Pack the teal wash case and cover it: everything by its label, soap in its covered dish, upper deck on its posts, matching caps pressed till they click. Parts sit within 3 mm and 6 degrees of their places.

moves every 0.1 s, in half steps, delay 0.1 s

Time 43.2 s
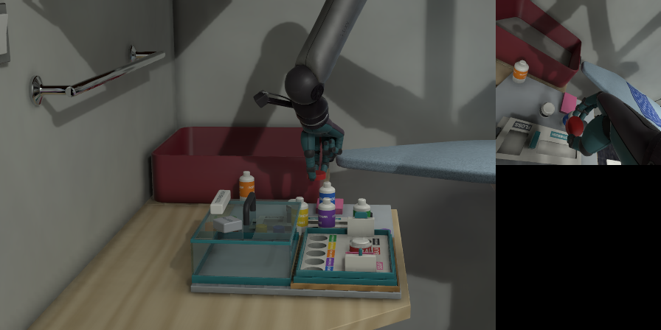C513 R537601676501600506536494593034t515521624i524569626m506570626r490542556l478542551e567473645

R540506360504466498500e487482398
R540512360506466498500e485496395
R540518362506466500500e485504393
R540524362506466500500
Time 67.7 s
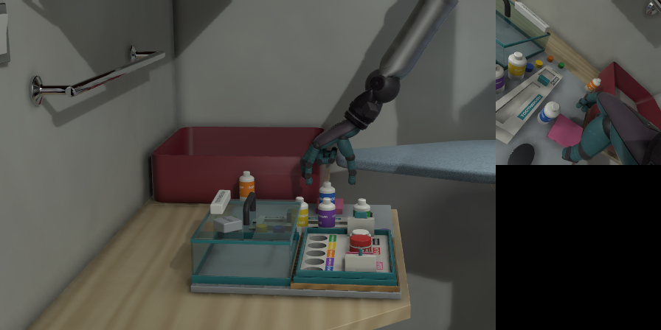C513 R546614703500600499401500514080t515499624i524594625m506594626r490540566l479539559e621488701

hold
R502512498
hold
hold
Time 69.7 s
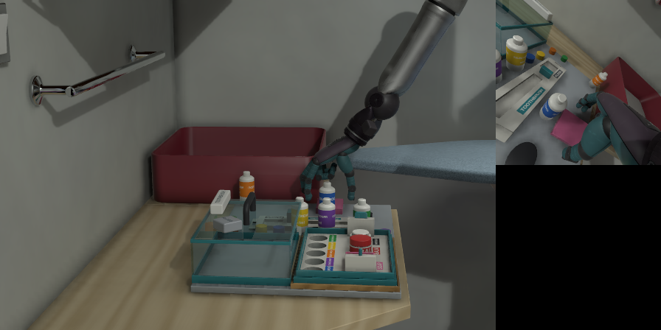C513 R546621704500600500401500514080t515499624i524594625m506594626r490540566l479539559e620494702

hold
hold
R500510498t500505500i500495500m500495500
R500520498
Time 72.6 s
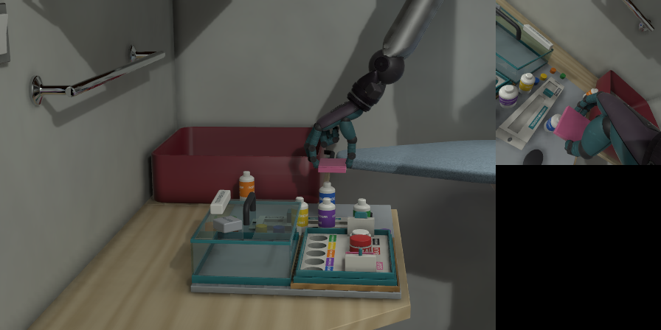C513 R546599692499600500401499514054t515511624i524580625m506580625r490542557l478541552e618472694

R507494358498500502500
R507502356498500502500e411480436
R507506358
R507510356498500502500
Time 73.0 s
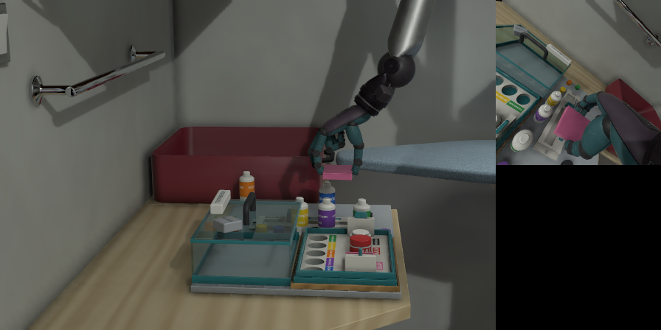C513 R546599669498600499401498514054t515511624i524580625m506580625r490542556l478542551e604465683

R507514358
R509516355500500504500
R509520357
R509524357498500502500e411546434
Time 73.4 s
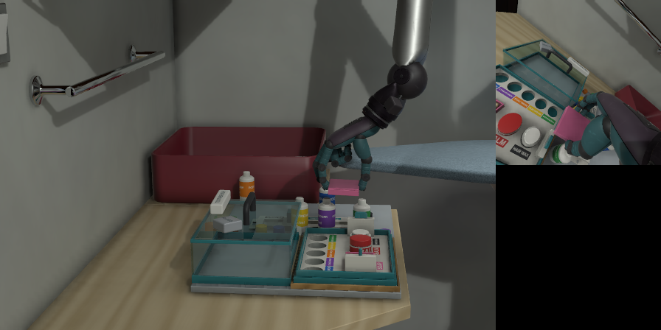C513 R547601645496600498401497514054t515511624i524580625m506580625r490542556l478542551e589466672

R508526360498498502500e415556432
R508530360
R510532359498500504500
R508538362
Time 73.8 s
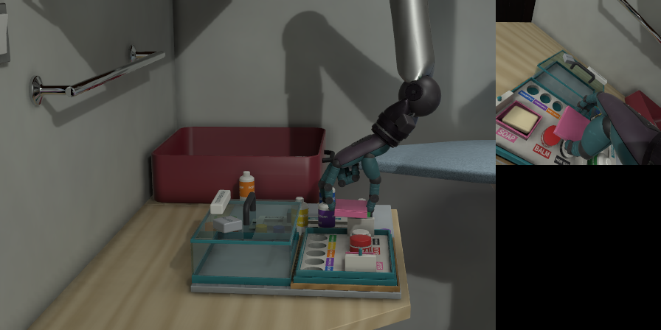C513 R548605623495600497401495513054t515511624i524580625m506580625r490542556l478542551e574474661

R508544369
R507546392500500502500
R506544422e459570444
R506534454
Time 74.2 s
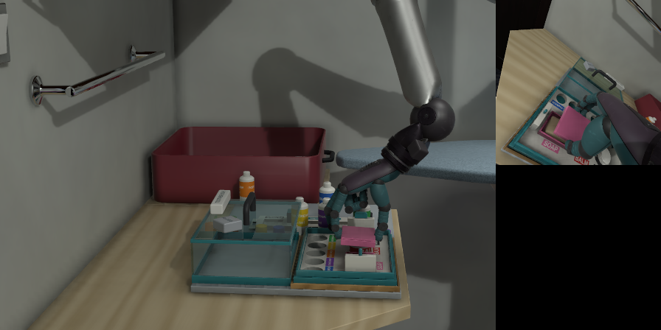C513 R548613602494600497401494514054t515511624i524580625m506580625r490542556l478542551e562486646

R505520478
R504510492498500502500
hold
R502500500
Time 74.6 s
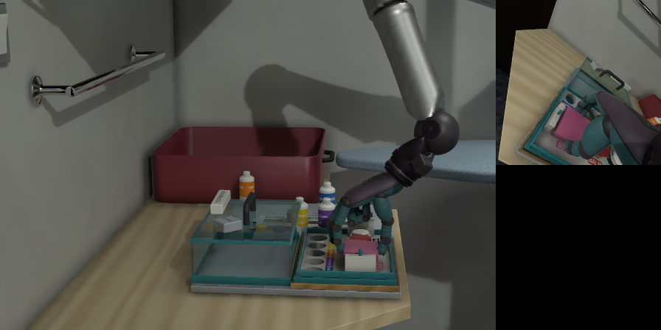C513 R549616598493600497401494514054t515511624i524580625m506580625r490542556l478542551e559493642

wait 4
R504498502
hold
hold
R502498502
hold
hold
R502506502500498500500
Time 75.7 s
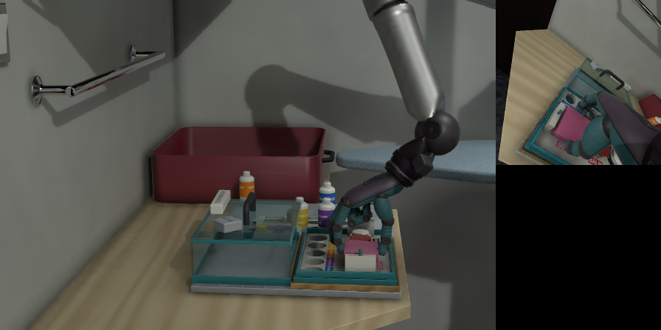C513 R549616598493600496401493514054t515511624i524580625m506580625r490542556l478542551e559493642

R502514502
R500514500
R498510498500498498500
R494508496504498492500
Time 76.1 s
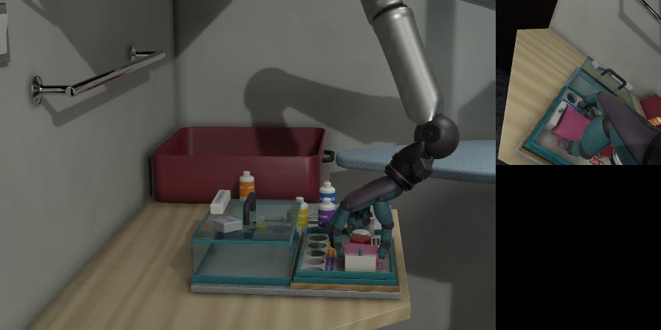C513 R549618598493600496401493513054t515511624i524580625m506580625r490542556l478542551e559495642

R496510496507500486500
R498512498507500488500
R500514500
R502512502
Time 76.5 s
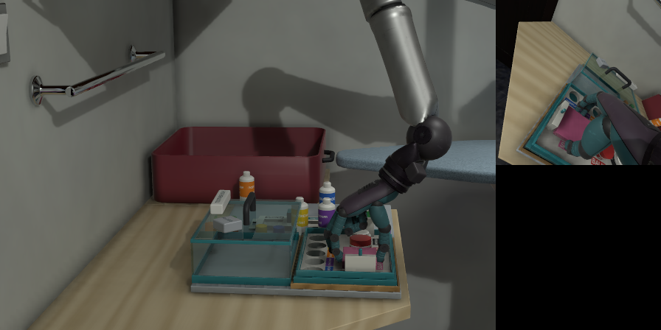C513 R548620598499600500401499513054t515511624i524580625m506580625r490542556l478542551e558493640

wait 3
Rt500514498i500494499m500494499
R502498500t500505500i500498500m500498500
R502496500t500499500i500501500m500501500
R502492500t500497500i500503500m500503500
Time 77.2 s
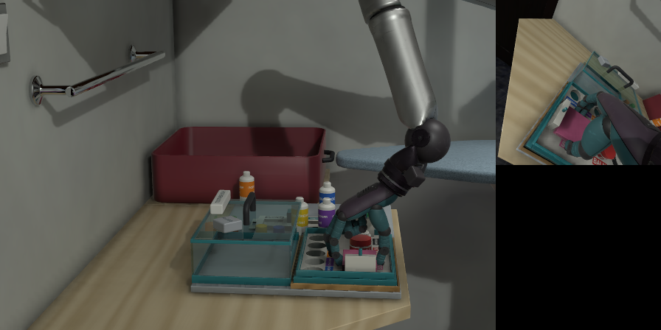C513 R548621598500600500401500512056t515510624i524581625m506581625r490542556l478542551e558494639

R502476502t500495500i500505500m500505500
R504458506t500494500i500507500m500508500r500500503l501498502
R507436528500502500500t500497500m500505500r500499504l500499503
R510422554i500503500r500500505l500499504
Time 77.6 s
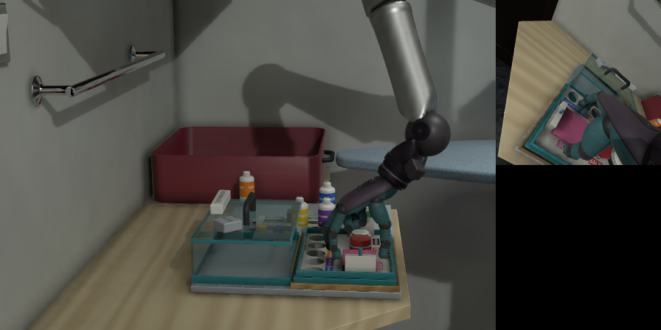C513 R548617598500600500401500512067t515505624i524587625m506587625r490542558l478541552e559491639

R516422585500506500500r500500504l500499503e555410570
R521430611500506500500t500501500r500500504l501497504
R524444627500508500500l501498503
R524454635500508500500r500500502l501499503
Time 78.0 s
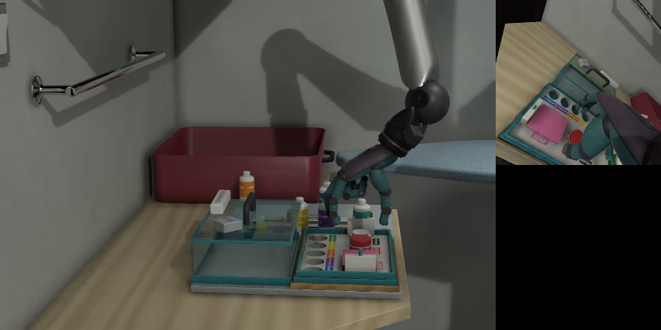C513 R550605612500600500401500515069t515505624i524589625m506588625r490542563l478539557e566477648

R526464639500508500500r500500502
R527472643500508500500
R529480645500510500500r500499501l500501501e594462588
R527488645500510500500e596472586
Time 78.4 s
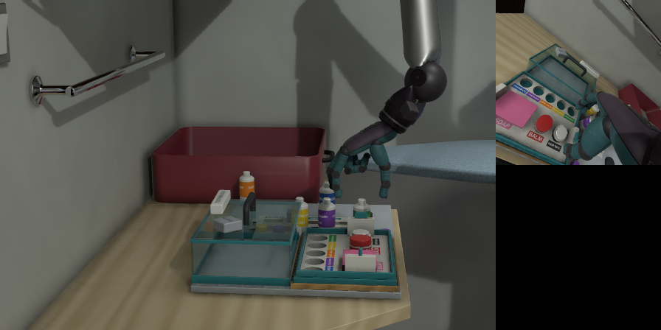C513 R553600631500600500402500519068t515505624i524589625m506588625r490542565l479539559e580467663

R527496645500510500500r500499501e596484582
R527504645500508500500e594494576
R527514643500508500500e589506574
R526526641500508500500e585522572
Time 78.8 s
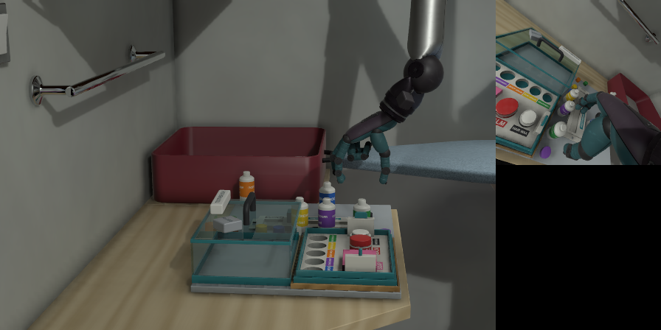C513 R557599658500600500403500525068t515505624i524589625m506588625r490540566l479539560e595464676

R524544635500508500500e575542573
R524560627500508500500e563562571
R521582605e543584568
R516596579502506500500e527598561
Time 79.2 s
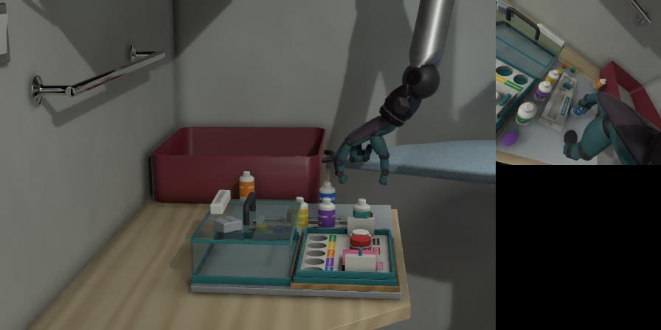C513 R561607679500600499404500529068t515505624i524589625m506588625r490540566l479539560e608469688

R510590548e508592544
R507572524
R504544508
R502522500500500500500
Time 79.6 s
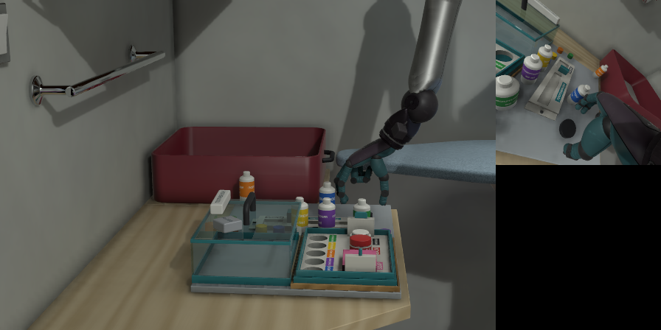C513 R563620688500600500405500531068t515505624i524589625m506588625r490540566l479539560e611483696

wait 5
R500498498
hold
hold
R500508498t500505500i500495500m500495500
